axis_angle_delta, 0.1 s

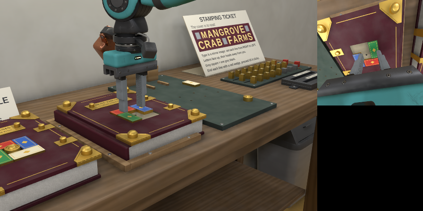R 657 231 63, 0 0 -100, 2 100 0, 39. Base. Camera 78 704 315, 68 -65 -32, -69 -72 -1

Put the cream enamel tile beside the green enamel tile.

position: 2.7 -5.9 0.5; rotation: -0.42 0.85 -0.33 0.1
base: 0.0 0.0 0.0
